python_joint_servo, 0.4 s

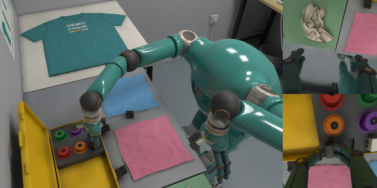R joints 126 28 -72 44 -93 95 -37, 670 -26 842, 6 -1 -100, -17 -99 0, 15, tips 0 -17 145, 12 14 146, -12 16 146. L joints 149 98 -83 112 -60 109 -39, 415 312 1012, 0 0 -100, 0 -100 0, 126, tips 0 75 145, 12 -74 147, -12 -74 147. Torso joints 311. Base. Camera 790 581 1689, -34 -63 -70, -88 48 0
right.servo_j([2.192, 0.486, -1.254, 0.770, -1.616, 1.650, -0.643])
right.gripper.move(0.015)
right.move_thumb(0.000, -0.017, 0.145)
right.move_index(0.012, 0.014, 0.146)
right.move_middle(-0.012, 0.016, 0.146)
left.servo_j([2.603, 1.704, -1.455, 1.957, -1.051, 1.895, -0.689])
left.gripper.move(0.126)
left.move_thumb(0.000, 0.075, 0.145)
left.move_index(0.012, -0.074, 0.147)
left.move_middle(-0.012, -0.074, 0.147)
torso.move(0.311)
base.move(0.000, 0.000, 0.000)

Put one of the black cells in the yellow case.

right.servo_j([2.179, 0.487, -1.258, 0.780, -1.620, 1.637, -0.637])
right.gripper.move(0.001)
right.move_thumb(0.000, -0.004, 0.140)
right.move_index(0.012, 0.003, 0.142)
right.move_middle(-0.012, 0.005, 0.142)
